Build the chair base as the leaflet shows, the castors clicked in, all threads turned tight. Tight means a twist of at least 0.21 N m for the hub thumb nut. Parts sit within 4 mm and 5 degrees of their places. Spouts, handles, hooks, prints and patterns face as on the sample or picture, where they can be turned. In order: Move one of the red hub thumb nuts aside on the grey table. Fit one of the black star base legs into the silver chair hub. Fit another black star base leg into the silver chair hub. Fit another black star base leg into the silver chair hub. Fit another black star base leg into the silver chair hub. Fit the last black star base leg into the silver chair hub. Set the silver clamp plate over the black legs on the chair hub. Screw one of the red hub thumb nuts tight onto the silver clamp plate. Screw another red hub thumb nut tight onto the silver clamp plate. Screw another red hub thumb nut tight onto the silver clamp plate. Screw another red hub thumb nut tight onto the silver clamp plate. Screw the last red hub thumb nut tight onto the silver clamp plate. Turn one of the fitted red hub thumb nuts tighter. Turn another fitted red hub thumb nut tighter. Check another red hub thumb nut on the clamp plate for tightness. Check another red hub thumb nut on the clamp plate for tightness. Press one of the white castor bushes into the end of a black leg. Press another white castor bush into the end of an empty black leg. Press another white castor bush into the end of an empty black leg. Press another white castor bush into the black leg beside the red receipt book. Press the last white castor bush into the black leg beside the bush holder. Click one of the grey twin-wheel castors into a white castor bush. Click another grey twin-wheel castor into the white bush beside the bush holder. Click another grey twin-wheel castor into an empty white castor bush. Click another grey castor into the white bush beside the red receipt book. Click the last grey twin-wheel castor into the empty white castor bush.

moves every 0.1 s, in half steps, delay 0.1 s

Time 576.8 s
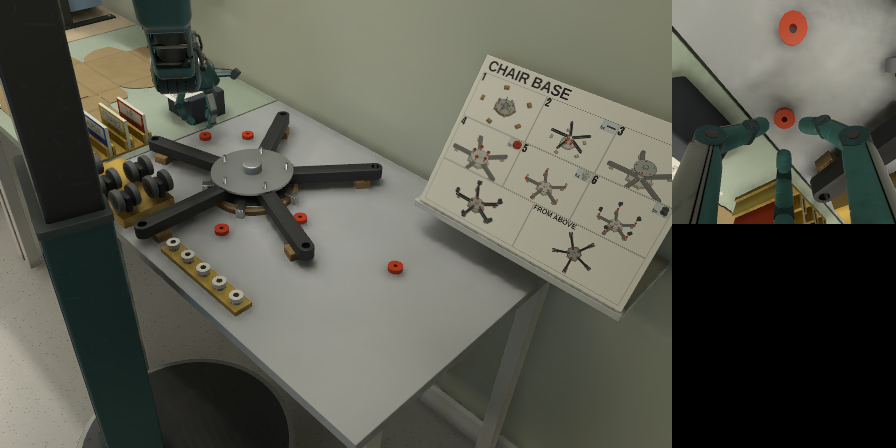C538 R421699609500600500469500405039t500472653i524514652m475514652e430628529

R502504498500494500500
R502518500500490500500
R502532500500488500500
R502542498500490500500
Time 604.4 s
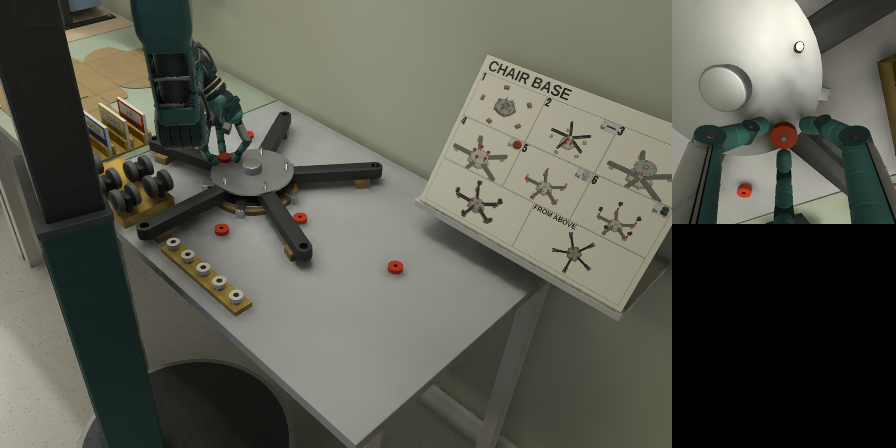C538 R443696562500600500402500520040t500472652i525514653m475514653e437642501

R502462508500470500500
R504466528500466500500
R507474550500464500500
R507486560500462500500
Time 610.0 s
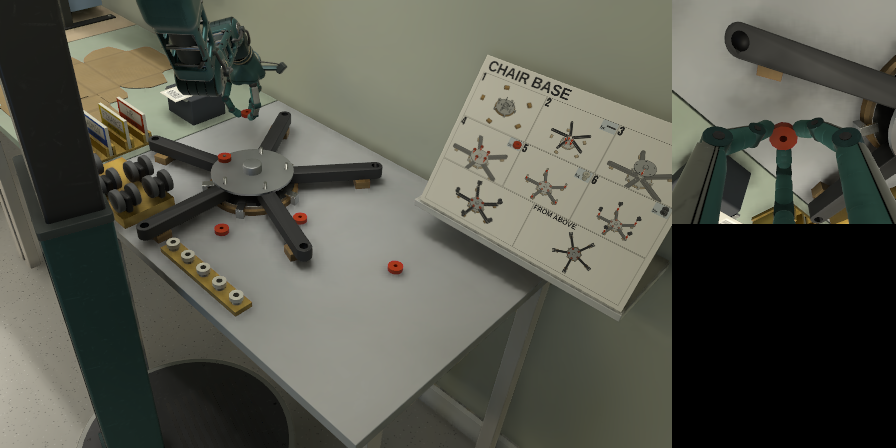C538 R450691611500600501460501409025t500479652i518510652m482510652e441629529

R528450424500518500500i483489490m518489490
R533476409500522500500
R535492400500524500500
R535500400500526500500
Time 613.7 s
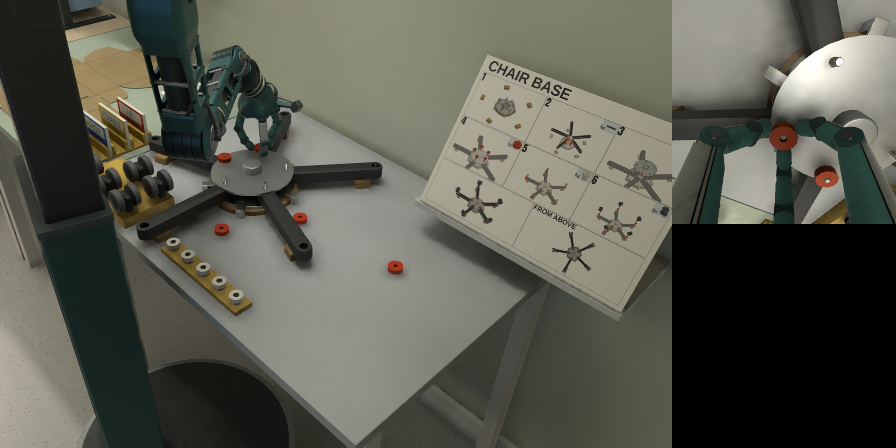C538 R463696573501600501432501426030t500476652i520512652m480512652e442643494

R503498503500498500500
R518496525500484500500
R528494543498472500500
R505494523498480500500i498499499
R469498491500490500500
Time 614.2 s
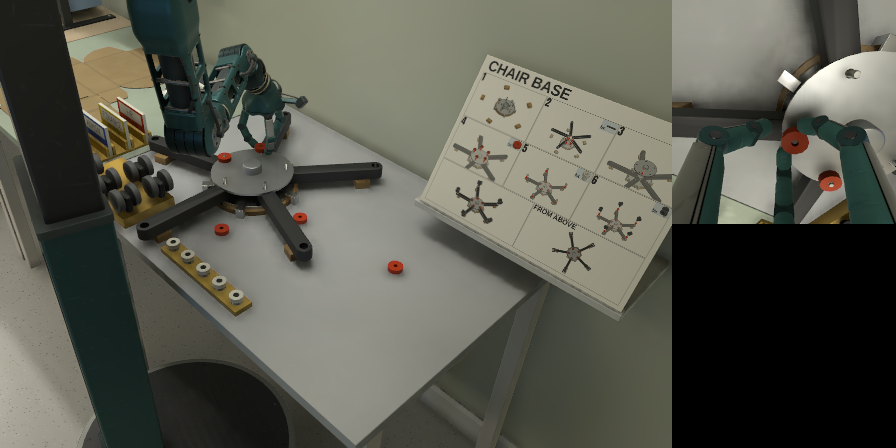C538 R466695577500600500440501420033t500476652i523513653m479512652e444642498

R444502468500482500500m499500500
R439502465500474502500
R479500472500480502500i493496498
R530500477i495497498
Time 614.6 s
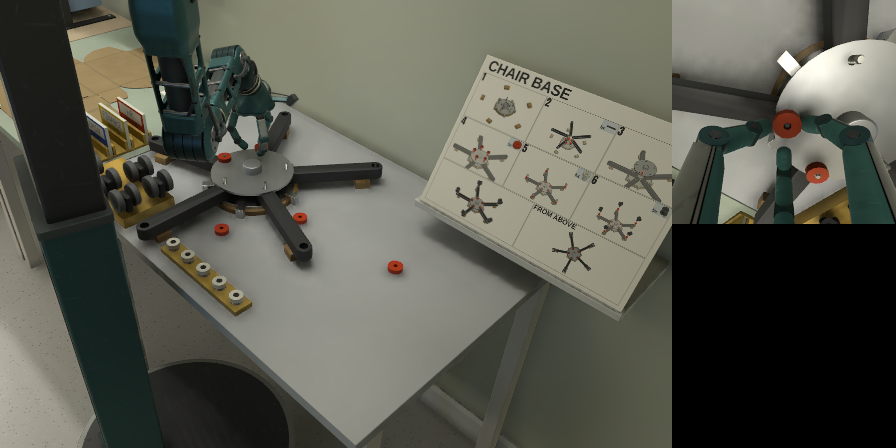C538 R458695573501600500452500412034t500476652i524514653m479512652e442643492

R559504472500496500500i499500500
R562506468498494500500
R534502495t500507498
R505498534
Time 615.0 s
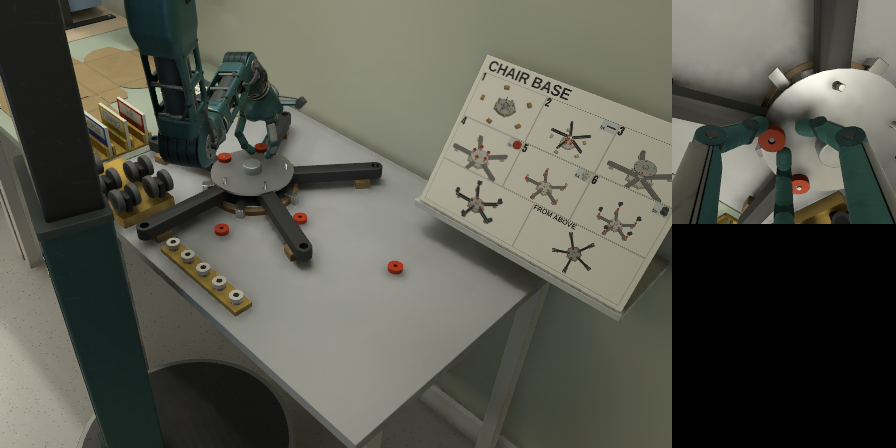C538 R466695569500600500458500409034t500473653i521512652m478512652e442644488

R494498563t500501500
R493498571t500499500m505497498
R485500532m508495497
R465502483
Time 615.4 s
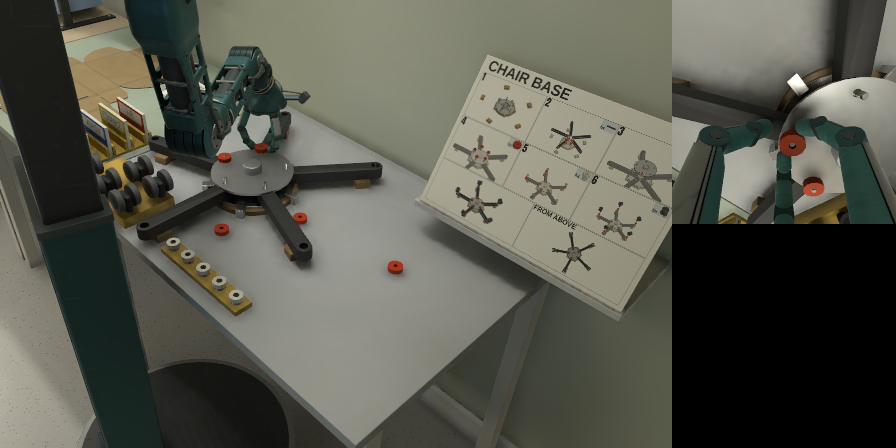C538 R465695578500600500458500409034t500476652i521512652m475514653e444642498

R450500458m501499500
R443500457m499500501
R481500471i493496498
R531502481
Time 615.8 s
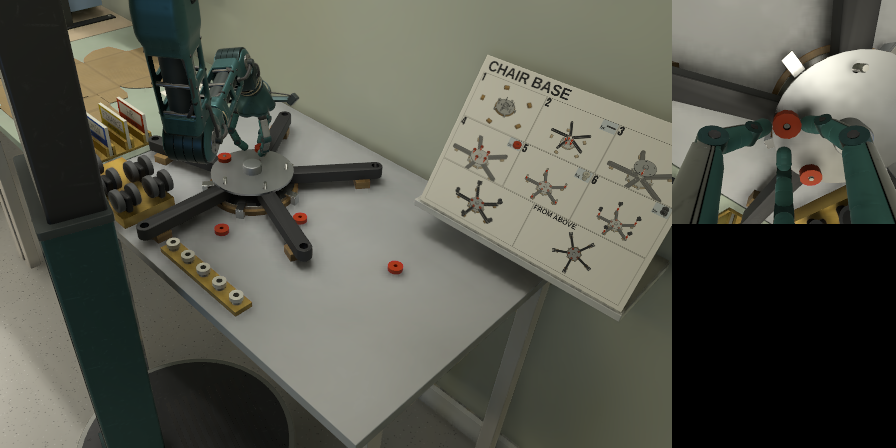C538 R458695573500600500458500409034t500475652i524514653m479512652e442643492

R558504477i499500500
R562506468t500505499
R536502494t500507498
R505498534
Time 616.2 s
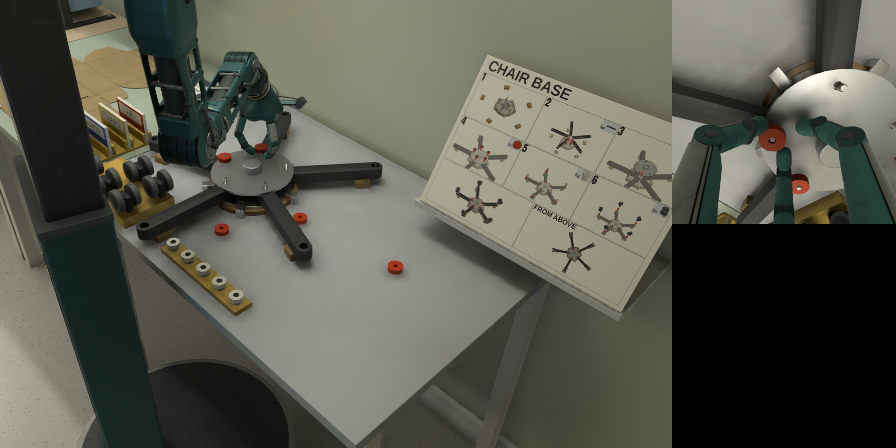C538 R466695569500600500458500409034t500473653i521512652m478513652e442644488

R492498563t500501500
R491498572502500498500t500499500m504498498
R485500534m508495497
R468500485t500499500i501500500m505497498
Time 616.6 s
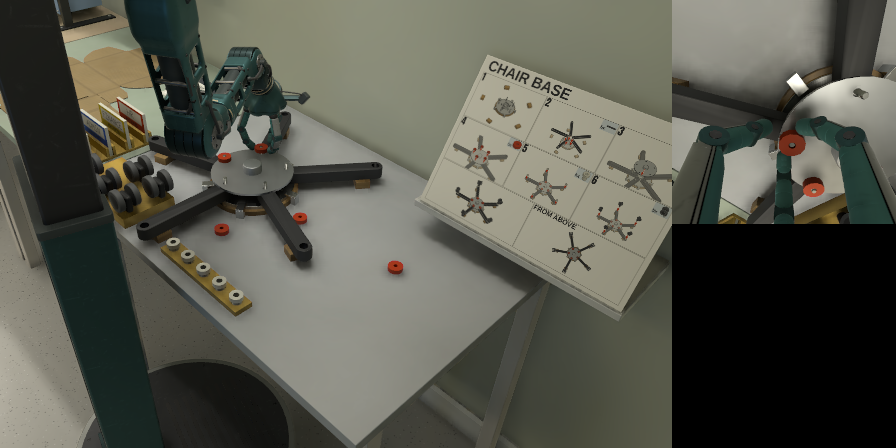C538 R465695578500600500459500409035t500476652i521512652m475514653e444642498

R450500458m501499500
R443500455
R481498471i493496498m499501501
R531502481
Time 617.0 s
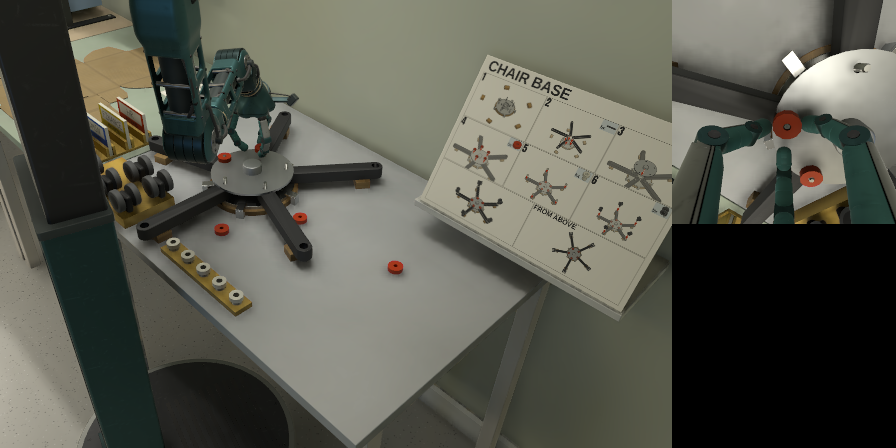C538 R458695573500600500459500409035t500475652i524514653m479512652e442643492

R558504477t500501500i499499500
R563506469t500504499
R536502494t500507499
R505498534
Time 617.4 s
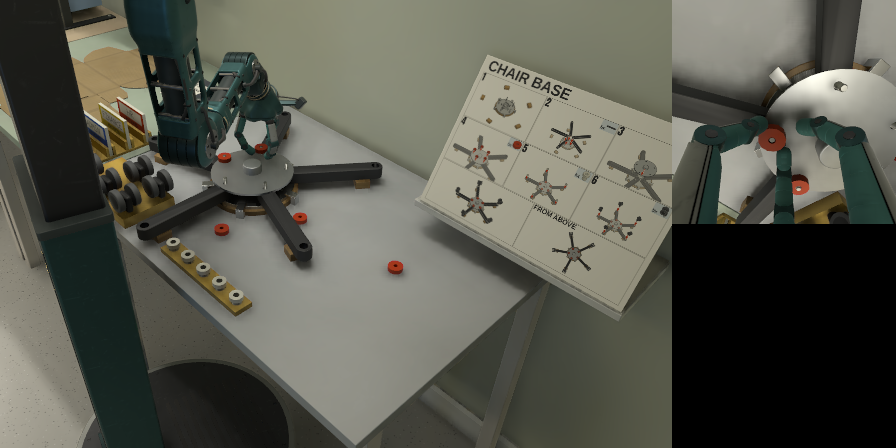C538 R466696569500600500459500409035t500472653i521512652m478513653e442644488

R492498563t500501500
R491498572t500499500m504498498
R485500532m508496497
R468502485i501500500
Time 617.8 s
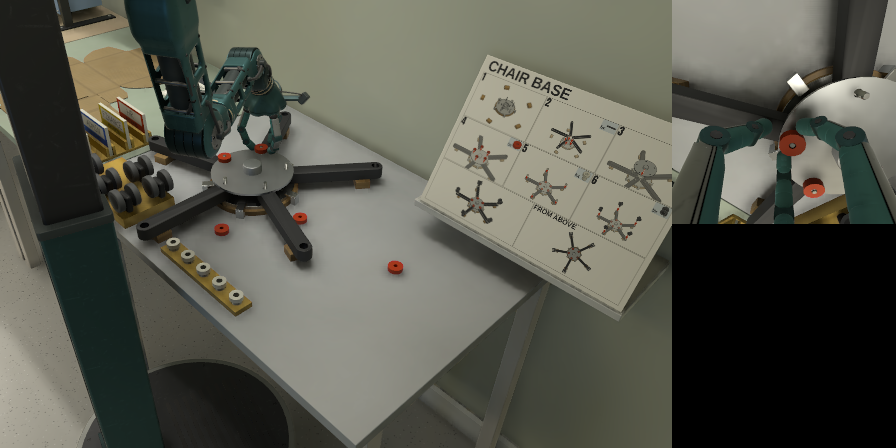C538 R465695578500600500459500409035t500476652i521512652m475515653e444642498

R452500460m501499500
R443500457
R481498471i493496498m499501501
R528502479i496498499
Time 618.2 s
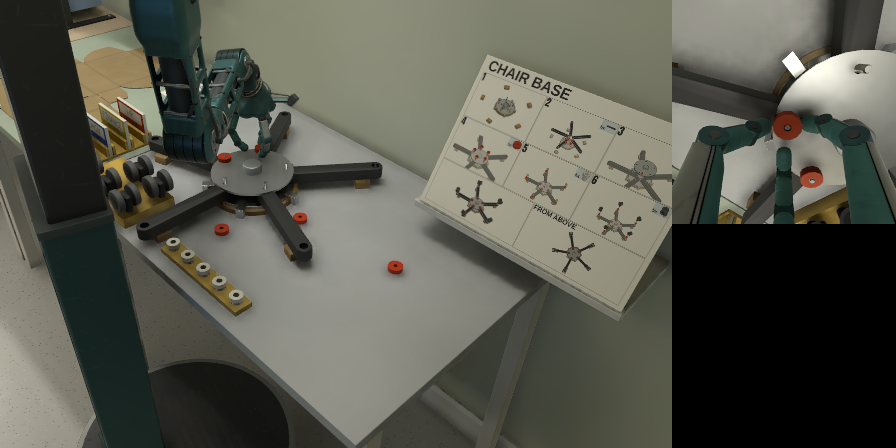C538 R458695573500600500458500409036t500475652i525514653m479512652e442643492

R558504477i499499500
R563504469
R536502494t500507498
R505498534
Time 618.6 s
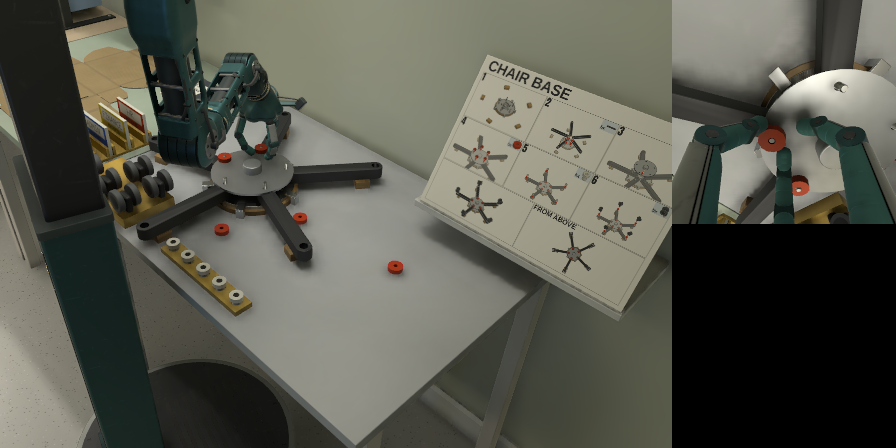C538 R466696569500600500459500409036t500472653i522512653m478513653e442644488

R492498563t500501500
R491498572t500499501
R485502532m507496498
R468502485t500499500i501500500m505497498
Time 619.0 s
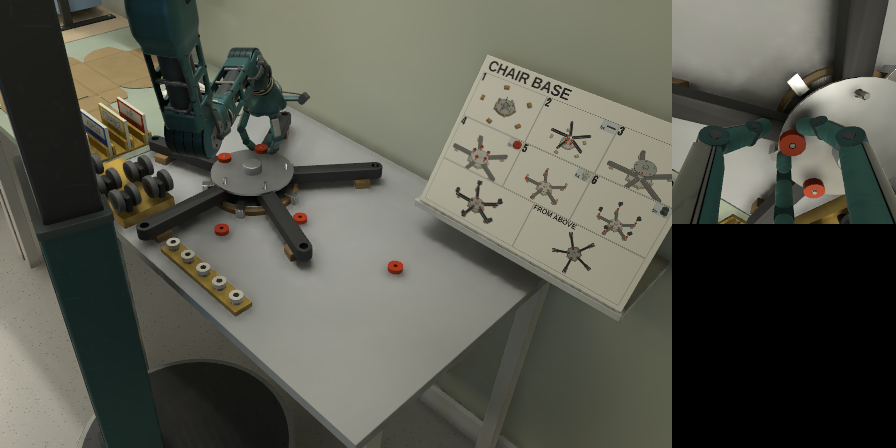C538 R465696578500600500459500409036t500475652i522512653m475515654e444642498

R452498460m501499499
R443500457
R481498471i494496498
R527502484
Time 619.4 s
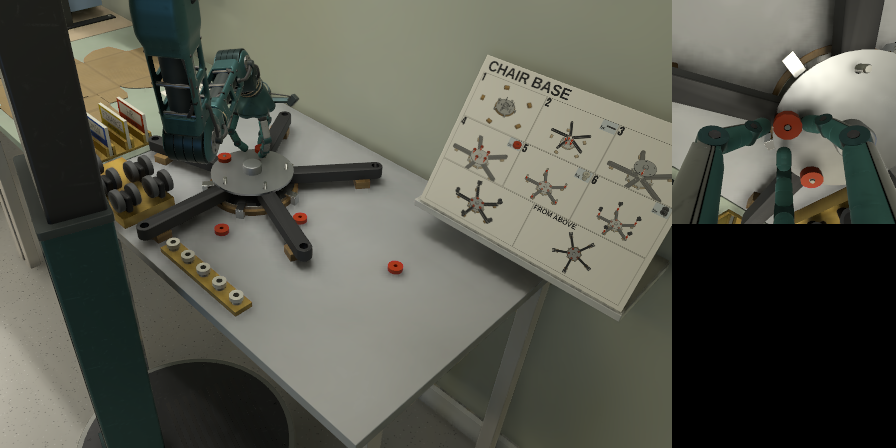C538 R458696573500600500458500409036t500474652i525514653m478512652e442643492

R541504501i499499500
R533504509
R516498509t500504499
hold
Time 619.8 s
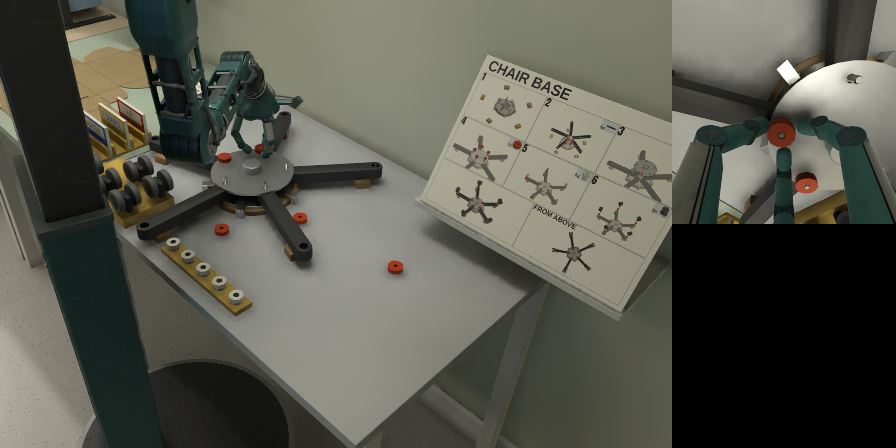C538 R463696573500600500459500409035t500473653i522513653m478513652e443643492

Rt500501500
Rt500499500
Rt500499500
hold
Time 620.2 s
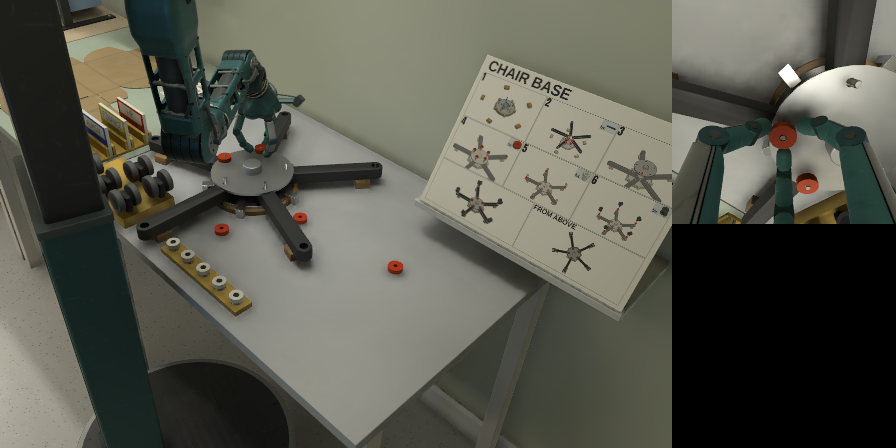C538 R463696573500600500458500409034t500475652i522513653m478513652e443643492

hold
R500500500
hold
hold
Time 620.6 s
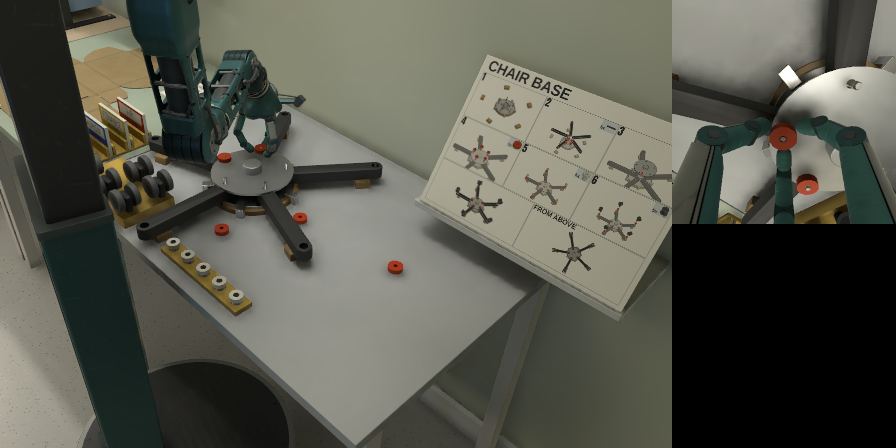C538 R463696573500600500458500409035t500474652i522513653m478513652e443643492

hold
R502500500
R507500513
R519498539
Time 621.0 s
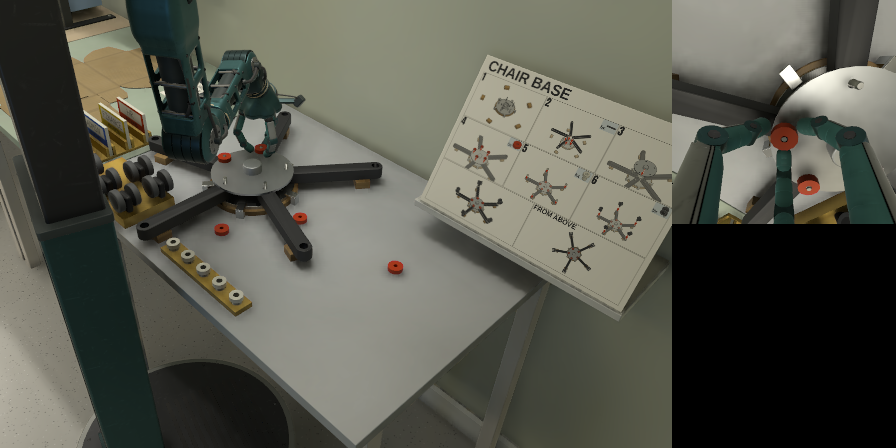C538 R463696573500600500458500409035t500474652i522513653m478513652e443643492

R510498537
R484498502
R459500470
R444500461
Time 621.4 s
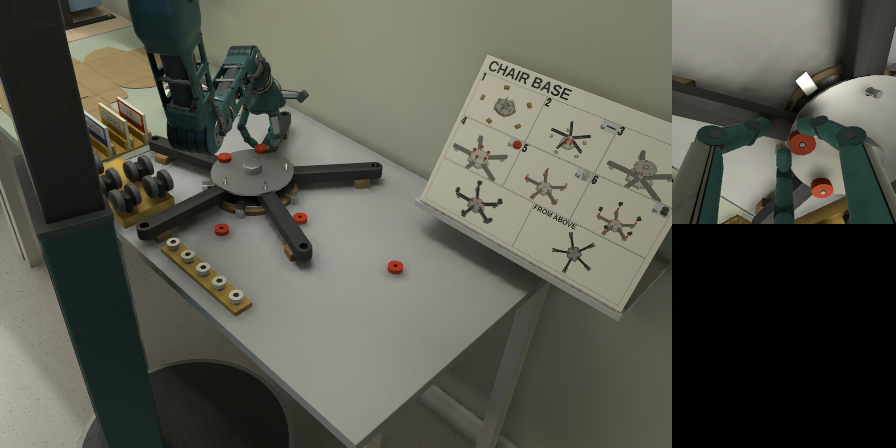C538 R464696578500600500458500409036t500474652i523513653m478513652e444642497

R462500468i494497498
R509500475i494496497
R546502477i498499499
R563504469
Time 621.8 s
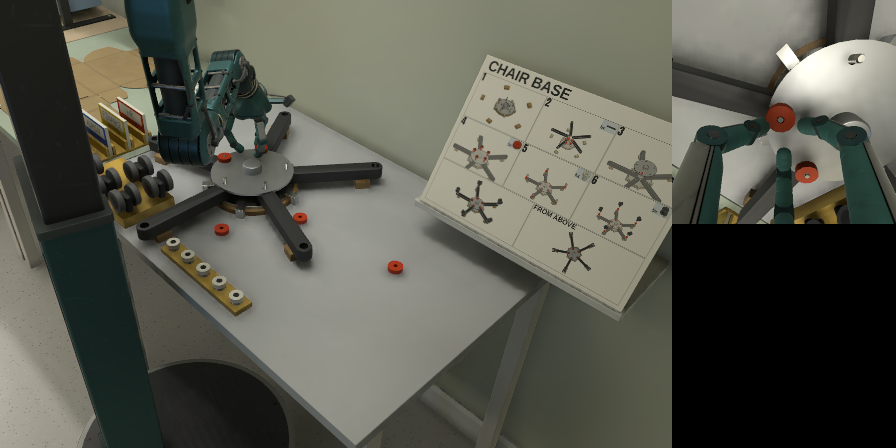C538 R458695571500600501459501409036t500472653i522513652m478513652e442644490

R547504481t500507498
R516500517
R497498552t500502500
R495498571t500499500i501500500m502499500
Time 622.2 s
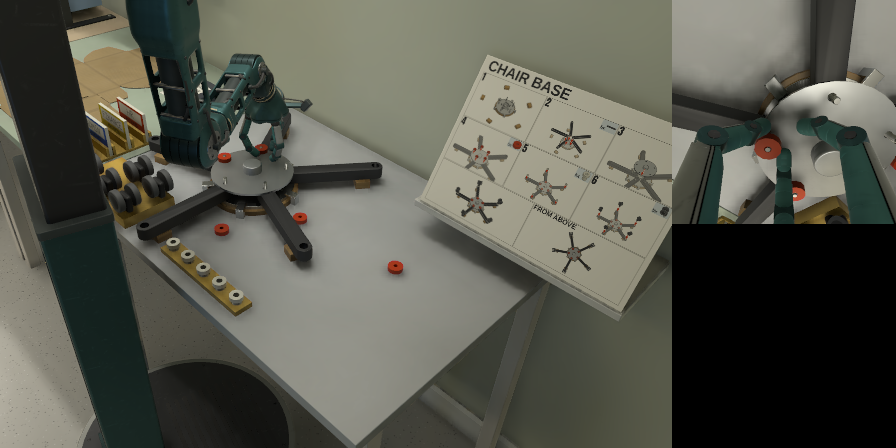C538 R467696569500600500458499409035t500475652i522513652m476514653e443643490

R491500553
R475502506t500499500m507496498
R458500468m503498499
R443498457m501500500
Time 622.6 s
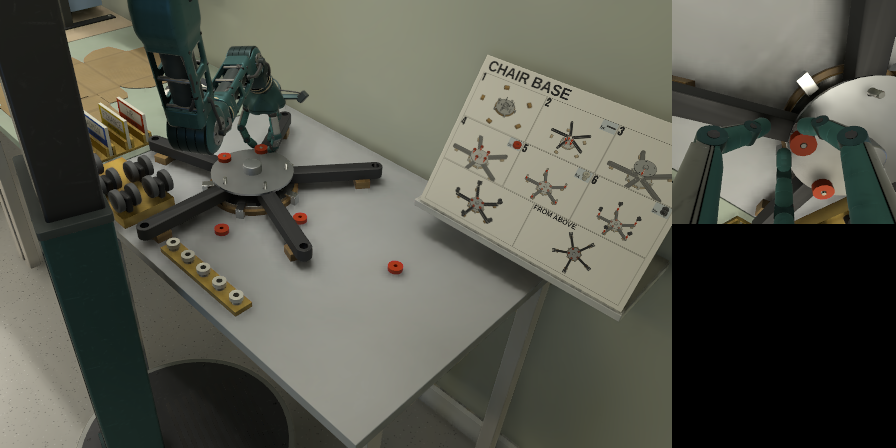C538 R464696578501600500459500409037t500474652i524514653m477513653e444642497

R462498466i494497499
R509500477i494497499
R547504479i498499500
R563504471
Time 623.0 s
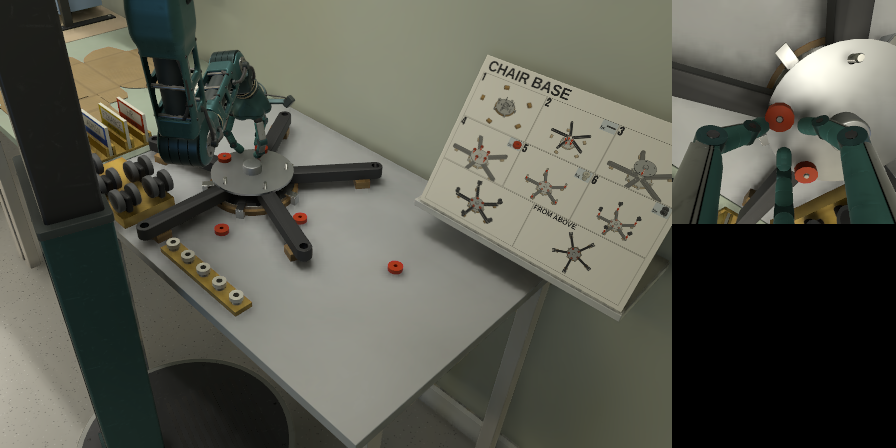C538 R458695571500600501459501409036t500472653i522513652m478513653e442644490

R549504481t500506499
R518498516t500506499
R497496550t500502500
R493498571
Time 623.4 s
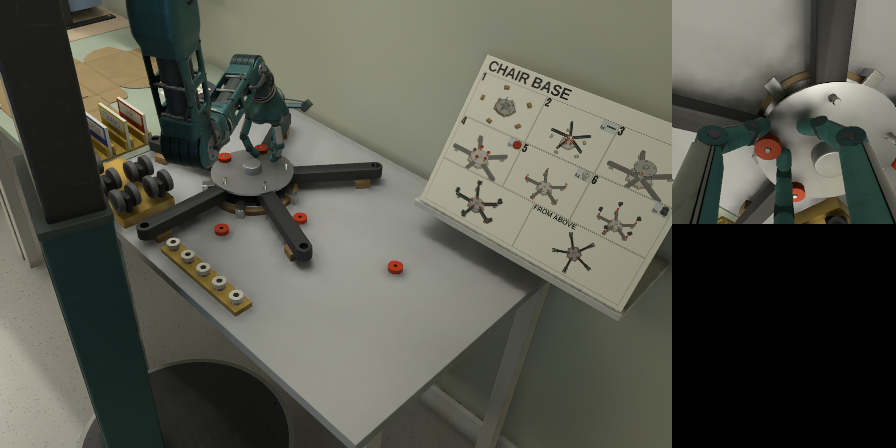C538 R467696569499600500458499409036t500475653i522513653m476514653e443643490

R490500556t500499500m507496498
R477502507m507496497
R458500468m502499499
R443498457
